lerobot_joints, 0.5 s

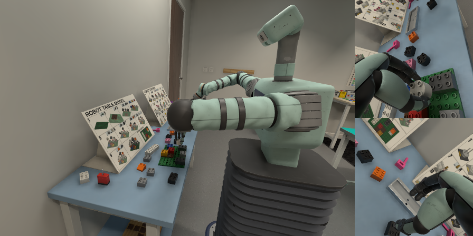R joints 27 97 -33 123 76 -52 60, 442 -370 132, 0 0 -100, 99 10 0, 46, tips 12 10 104, 17 68 105, 3 69 105. L joints 87 33 -90 105 65 -53 66, 433 -68 74, -1 0 -100, -58 81 0, 28, tips 13 -18 105, 18 -57 105, 3 -58 105. Torso joints 257. Base. Camera 291 714 483, 19 -92 -33, -97 -22 5
{"right_j1.pos": 26.9, "right_j2.pos": 97.4, "right_j3.pos": -33.4, "right_j4.pos": 123.0, "right_j5.pos": 76.0, "right_j6.pos": -52.0, "right_j7.pos": 59.7, "right_grip.pos": 57, "right_thumb_x.pos": 12.4, "right_thumb_y.pos": 9.5, "right_thumb_z.pos": 104.3, "right_index_x.pos": 17.3, "right_index_y.pos": 68.2, "right_index_z.pos": 105.5, "right_middle_x.pos": 3.5, "right_middle_y.pos": 68.7, "right_middle_z.pos": 105.4, "left_j1.pos": 87.3, "left_j2.pos": 33.5, "left_j3.pos": -89.9, "left_j4.pos": 105.1, "left_j5.pos": 65.4, "left_j6.pos": -52.9, "left_j7.pos": 66.2, "left_grip.pos": 34, "left_thumb_x.pos": 13.2, "left_thumb_y.pos": -17.8, "left_thumb_z.pos": 104.7, "left_index_x.pos": 18.0, "left_index_y.pos": -57.3, "left_index_z.pos": 105.4, "left_middle_x.pos": 3.1, "left_middle_y.pos": -58.4, "left_middle_z.pos": 105.4, "t1.pos": 257.5, "forward.pos": 0.0, "left.pos": 0.0, "turn_left.pos": 0.0}

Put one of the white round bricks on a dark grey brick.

{"right_j1.pos": 26.9, "right_j2.pos": 97.4, "right_j3.pos": -33.4, "right_j4.pos": 123.0, "right_j5.pos": 75.9, "right_j6.pos": -52.0, "right_j7.pos": 59.7, "right_grip.pos": 58, "right_thumb_x.pos": 12.4, "right_thumb_y.pos": 8.9, "right_thumb_z.pos": 104.3, "right_index_x.pos": 17.3, "right_index_y.pos": 68.4, "right_index_z.pos": 105.5, "right_middle_x.pos": 3.5, "right_middle_y.pos": 69.1, "right_middle_z.pos": 105.3, "left_j1.pos": 85.8, "left_j2.pos": 28.5, "left_j3.pos": -89.7, "left_j4.pos": 102.1, "left_j5.pos": 62.6, "left_j6.pos": -54.5, "left_j7.pos": 69.2, "left_grip.pos": 15, "left_thumb_x.pos": 12.9, "left_thumb_y.pos": -21.1, "left_thumb_z.pos": 104.4, "left_index_x.pos": 17.1, "left_index_y.pos": -54.4, "left_index_z.pos": 104.8, "left_middle_x.pos": 3.1, "left_middle_y.pos": -57.4, "left_middle_z.pos": 104.4, "t1.pos": 257.5, "forward.pos": 0.0, "left.pos": 0.0, "turn_left.pos": 0.0}
